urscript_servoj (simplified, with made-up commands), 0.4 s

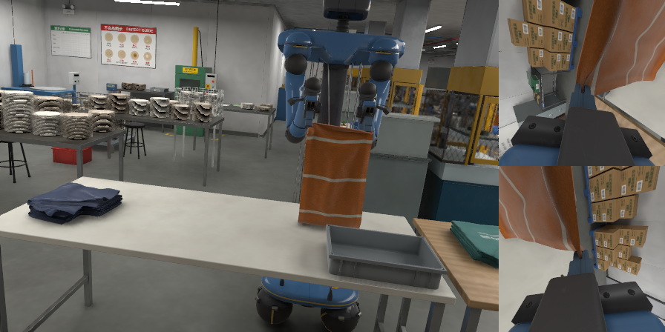R joints -17 15 134 -12 -104 -82, 552 -122 463, 72 0 -69, 69 1 72, 4. L joints -18 15 134 -13 -104 -81, 552 117 462, 72 0 -69, -69 0 -72, 4. Torso joints 839. Base. Camera 2188 -149 687, -96 -12 -25, -14 99 8
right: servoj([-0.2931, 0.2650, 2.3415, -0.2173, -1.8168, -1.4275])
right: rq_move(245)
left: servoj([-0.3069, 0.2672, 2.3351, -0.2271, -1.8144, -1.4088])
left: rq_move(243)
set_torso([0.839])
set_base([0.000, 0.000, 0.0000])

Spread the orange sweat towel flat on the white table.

right: servoj([-0.2916, 0.2860, 2.3569, -0.2317, -1.7585, -1.4394])
right: rq_move(255)
left: servoj([-0.2896, 0.2884, 2.3559, -0.2341, -1.7613, -1.4263])
left: rq_move(248)
set_base([0.000, 0.000, -0.0001])
